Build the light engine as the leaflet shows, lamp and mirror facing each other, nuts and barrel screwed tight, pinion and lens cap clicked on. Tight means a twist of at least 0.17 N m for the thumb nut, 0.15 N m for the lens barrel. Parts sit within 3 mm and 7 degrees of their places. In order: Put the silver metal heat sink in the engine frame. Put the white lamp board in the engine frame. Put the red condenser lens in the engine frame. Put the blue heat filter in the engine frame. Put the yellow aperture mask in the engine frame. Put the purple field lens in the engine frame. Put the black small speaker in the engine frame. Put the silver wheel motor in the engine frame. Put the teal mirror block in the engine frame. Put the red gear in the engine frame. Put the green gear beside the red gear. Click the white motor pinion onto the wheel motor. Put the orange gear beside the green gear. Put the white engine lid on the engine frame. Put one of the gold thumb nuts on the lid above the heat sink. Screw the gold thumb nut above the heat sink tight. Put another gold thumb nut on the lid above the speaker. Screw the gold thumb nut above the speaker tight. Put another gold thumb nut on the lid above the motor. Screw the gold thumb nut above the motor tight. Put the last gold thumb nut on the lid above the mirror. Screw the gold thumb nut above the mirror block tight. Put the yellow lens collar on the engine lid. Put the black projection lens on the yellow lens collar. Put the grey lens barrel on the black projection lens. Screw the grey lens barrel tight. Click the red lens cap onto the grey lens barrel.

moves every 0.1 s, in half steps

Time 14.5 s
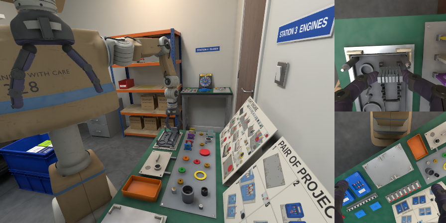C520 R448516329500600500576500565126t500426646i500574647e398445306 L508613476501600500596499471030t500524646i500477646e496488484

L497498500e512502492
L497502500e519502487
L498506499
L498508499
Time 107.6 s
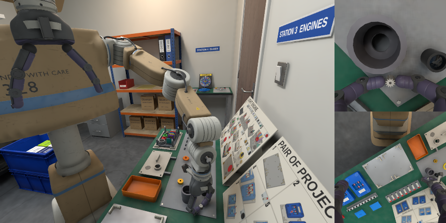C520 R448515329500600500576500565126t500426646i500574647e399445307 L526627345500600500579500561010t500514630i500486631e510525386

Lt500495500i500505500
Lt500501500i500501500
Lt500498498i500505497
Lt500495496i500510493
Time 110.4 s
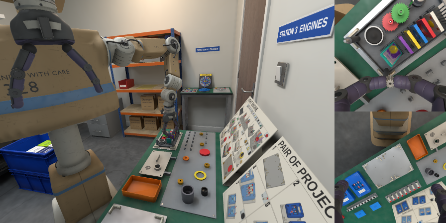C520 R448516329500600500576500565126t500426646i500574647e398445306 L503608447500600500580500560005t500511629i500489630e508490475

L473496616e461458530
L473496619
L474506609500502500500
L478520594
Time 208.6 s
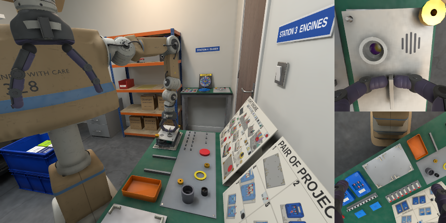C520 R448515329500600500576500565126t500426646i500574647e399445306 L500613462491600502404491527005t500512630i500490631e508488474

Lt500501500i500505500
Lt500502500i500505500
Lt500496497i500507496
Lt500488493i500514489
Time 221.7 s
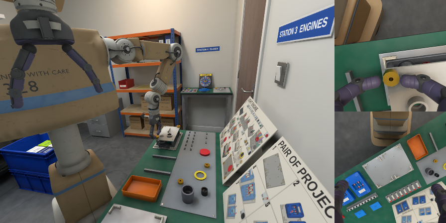C520 R448515329500600500576500565126t500426646i500574647e399445306 L482610445500600500528500596026t500522630i500479631e511496471

L498498499500392500500
L499496502500392500500
L499498502500390500500
L499498502498392499500
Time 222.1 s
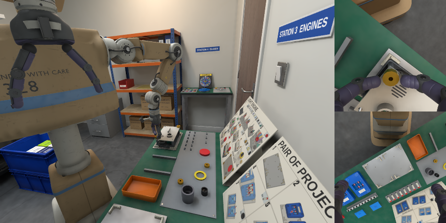C520 R448515329500600500576500565126t500426646i500574647e399445306 L482610446500600500452500588026t500522630i500479631e511496471

L497498500498392499500
L497496500500390500500
L497496500500394500500
L499496502500392500500
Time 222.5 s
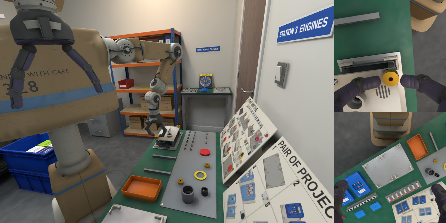C520 R448516329500600500576500565126t500426646i500574647e399445306 L482610446500600500404500529026t500522630i500479631e511496471

L499498502500390500500
L499498502500390500500
L496498502500400500500
L496498502500436500500
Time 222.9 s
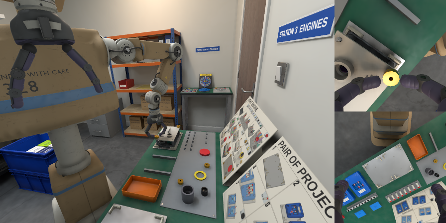C520 R448515329500600500576500565126t500426646i500574647e399445306 L482610446500600500410500457026t500522630i500479631e511496471

L497498500500476500500
hold
L497496500
Lt500494500i500505500
hold
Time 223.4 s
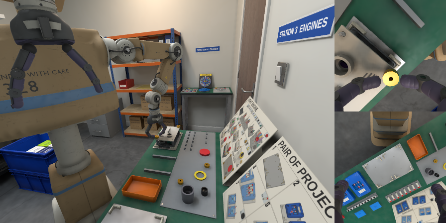C520 R448515329500600500576500565126t500426646i500574647e399445306 L482610446500600500412500453024t500521630i500480631e511496471

L497498500500502500500t500495500i500505500
L499498502501504498500t500501500i500505500
L499498502501512498500t500500499i500504498
L497498500500544500500t500496497i500508496
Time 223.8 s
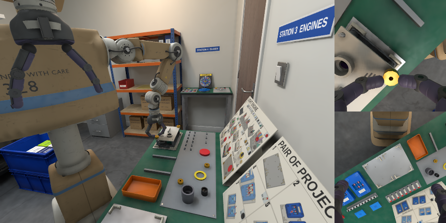C520 R448516329500600500576500565126t500426646i500574647e399445306 L483610446500600501410500456019t500519631i500484631e511496471

L496498499499578502500t500492495i500511493
L496498499498598499500
L496498499498604499500t500491495i500513493
L496498499500608500500t500491496
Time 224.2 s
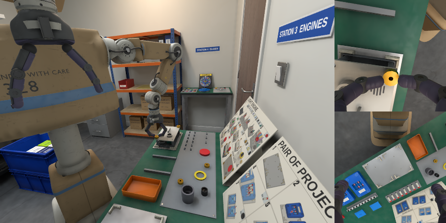C520 R448515329500600500576500565126t500426646i500574647e399445306 L482610446500600500402500519018t500519630i500484631e511496471

L496498499500608500500
L496498499500610500500
L496498499500608500500
L496498499500608500500
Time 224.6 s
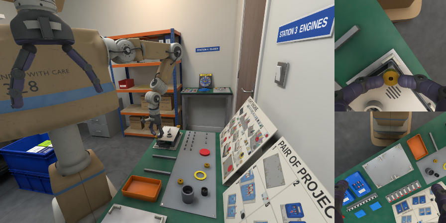C520 R448515329500600500576500565126t500426646i500574647e399445306 L482610446500600500445500583018t500519630i500484631e511496471

L496498499500606500500
L496498499500610500500
L494498500498608499500
L494498500498610499500
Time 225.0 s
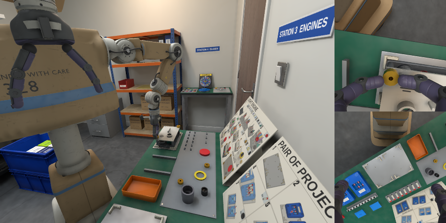C520 R448516329500600500576500565126t500426646i500574647e399445306 L482610446499600500510500600018t500519630i500484631e511496471

L496498502500608500500
L497498500500608500500
L497498500500608500500
L496498502498608499500
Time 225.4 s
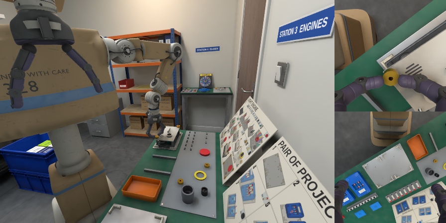C520 R448515329500600500576500565126t500426646i500574647e399445306 L482610446499600500583501556018t500519630i500484631e511496471

L496498502498606499500
L497496503501608498500
L497496503501608498500
L499498502500608500500
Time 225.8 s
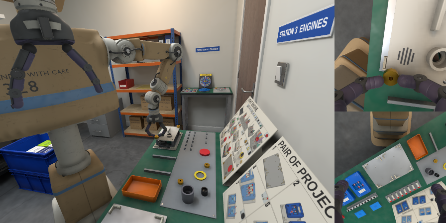C520 R448516329500600500576500565126t500426646i500574647e399445306 L482610446499600500598501481018t500518630i500484631e511496471

L497498500500606500500
L497498500500608500500
L499498502500610500500
L499496502498608499500
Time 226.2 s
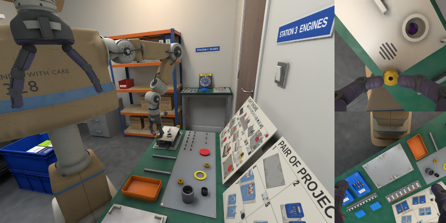C520 R448515329500600500576500565126t500426646i500574647e399445306 L482610446499600501556501417018t500518630i500483631e511496471

L499496502498608499500
L497498500500610500500
L497498500500608500500
L497496500500606500500
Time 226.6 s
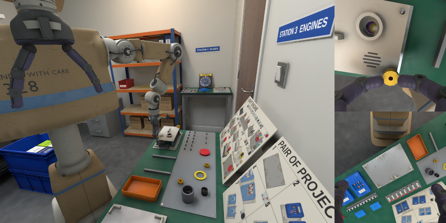C520 R448515329500600500576500565126t500426646i500574647e399445306 L482610446500600501481500402018t500518630i500483631e511496471

L498496499500600500500
L498496499500566500500
L497496500
hold
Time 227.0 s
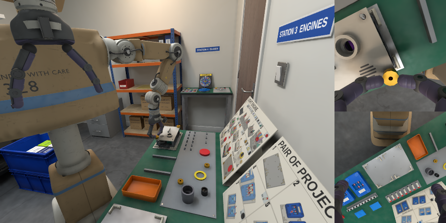C520 R448515329500600500576500565126t500426646i500574647e399445306 L482610446500600501438500421018t500518631i500483631e511496471

hold
Lt500494497i500511495
L497496500500492500500t500498499i500504498
L497496500500456500500t500501500i500499500
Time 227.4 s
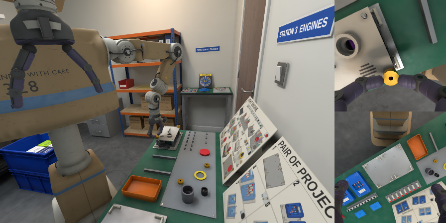C520 R448515329500600500576500565126t500426646i500574647e399445306 L482610446500600501443500418018t500519631i500484631e511496471

L497498500500418500500t500503500i500496500
L496498502500398500500t500505500i500495500
L496498502500394500500t500503500
L497496500501394498500
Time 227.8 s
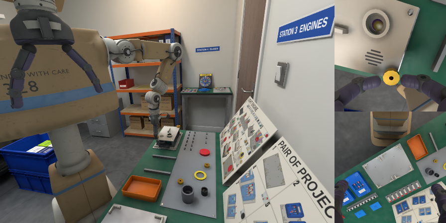C520 R448515329500600500576500565126t500426646i500574647e399445306 L482610446499600500512500401027t500523631i500479631e511496471

L497496500501392498500t500499499i500499499
L496498499500392500500i500500499
L496498499500390500500
L497498497500390500500
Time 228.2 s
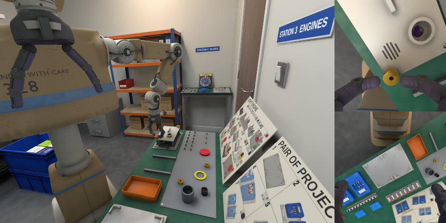C520 R448515329500600500576500565126t500426646i500574647e399445306 L482610446499600500579501438026t500522630i500479631e511496471

L496498499500392500500
L497498500500392500500
L497496500500394500500
L497496500500392500500
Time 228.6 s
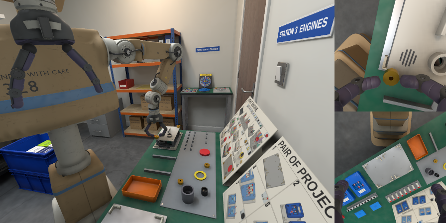C520 R448515329500600500576500565126t500426646i500574647e399445306 L482610446499600499599501511026t500522630i500479631e511496471

L497498500502392501500
L498498499502392501500
L498496499500392500500
L497496500501394498500
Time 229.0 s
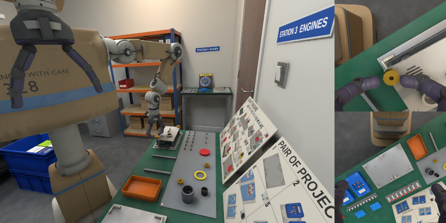C520 R448516329500600500576500565126t500426646i500574647e399445306 L482610445499600500570501571026t500522630i500479631e511496471

L497498500500390500500
L498498499500390500500
L499498502500392500500
L499496502500390500500
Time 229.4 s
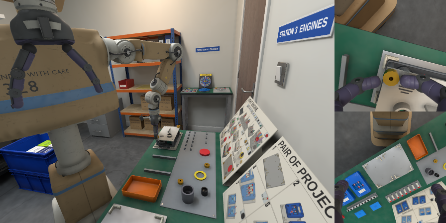C520 R448515329500600500576500565126t500426646i500574647e399445306 L482610446500600500489500599026t500522630i500479631e511496471

L497496500500392500500
L498498499500392500500
L497498500500392500500
L499498502500392500500
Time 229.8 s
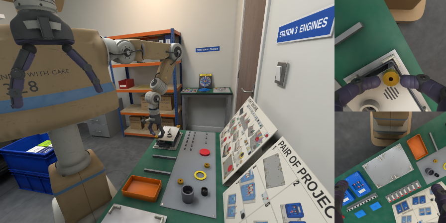C520 R448516329500600500576500565126t500426646i500574647e399445306 L482610446500600500423500564026t500522630i500479631e511496471

L499496502500392500500
L499498502500392500500
L497498500500392500500
L496498502500392500500
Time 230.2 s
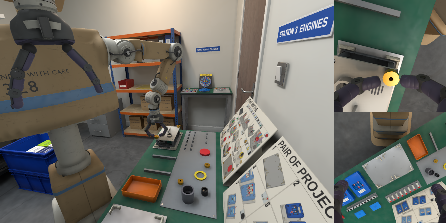C520 R448516329500600500576500565126t500426646i500574647e399445306 L482610446500600500401500490026t500522630i500479631e511496471

L496496502500398500500
L496496502500438500500
L497498500500476500500
hold
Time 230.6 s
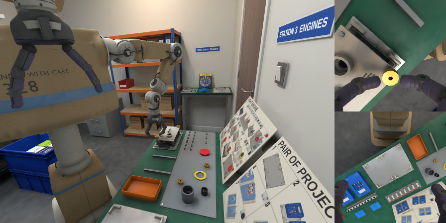C520 R448515329500600500576500565126t500426646i500574647e399445306 L482610446500600500412500453026t500522630i500479631e511496471

hold
L497496500501502498500t500495500i500505500
L497496500501504498500
L497496500500504500500i500505500
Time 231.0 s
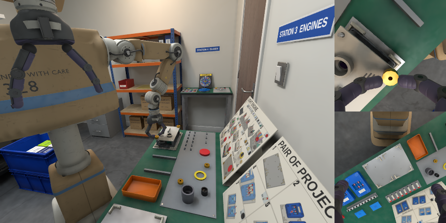C520 R448515329500600500576500565126t500426646i500574647e399445306 L482610446500600500411500455019t500518630i500483631e511496471

L499498502500510500500t500502500i500505500
L500498500500542500500t500501500i500503499
L498498499500578500500t500498498i500506496
L496498499498600499500t500494497i500510494
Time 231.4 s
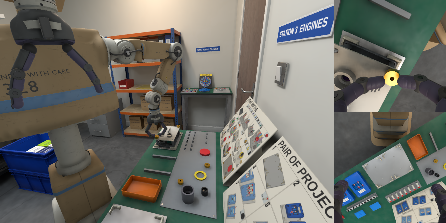C520 R448516329500600500576500565126t500426646i500574647e399445306 L483610446500600500402500483016t500518629i500485630e511496471

L496498499498606499500t500494497i500511494
L496498499500608500500t500494498i500508497
L497498500500608500500t500499503i500499505
L497498500500608500500t500499504i500499506
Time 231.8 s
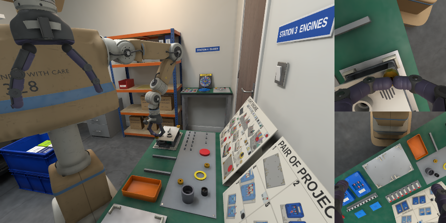C520 R448515329500600500576500565126t500426646i500574647e399445306 L482611446500600500423500564001t500512628i500494628e511496471

L497496500500608500500t500498503i500500505
L497498500500606500500t500496501i500503501
L497500500498608499500t500495500
L497500500498608499500t500496500
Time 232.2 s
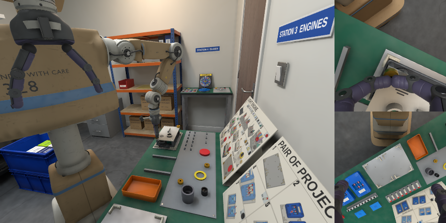C520 R448516329500600500576500565126t500426646i500574647e399445306 L482610446499600499491501600000t500508630i500495630e511496471

L496500502500610500500t500499500i500503499
L497500500500608500500t500497498i500508496
L497500500500608500500t500494496i500512493
L496500502500606497500t500493495i500512492
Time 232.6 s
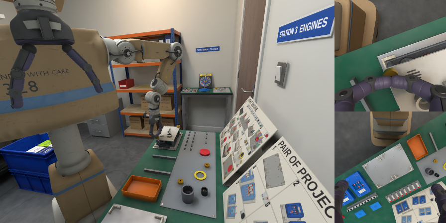C520 R448516329500600500576500565126t500426646i500574647e399445306 L482610446499600500563501577000t500507629i500496630e512496471

L496500502500606497500
L496500502500610500500
L496498502500610500500i500511493
L497498500500608500500
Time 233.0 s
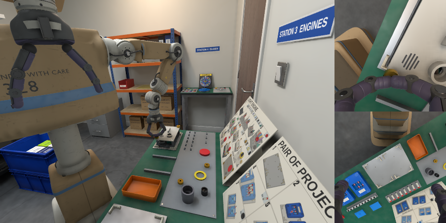C520 R448516329500600500576500565126t500426646i500574647e399445306 L482610446499600500599501510000t500507629i500496629e512496471

L497498500498608499500
L497498500498610499500
L499498502500608500500
L499498502500608500500
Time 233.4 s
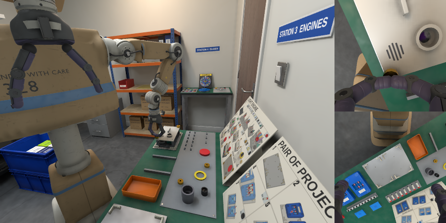C520 R448515329500600500576500565126t500426646i500574647e399445306 L482610446499600500577501437000t500507629i500496629e512496471

L499500502498608499500
L496498502498608499500
L497498500501610498500
L497500500501606498500
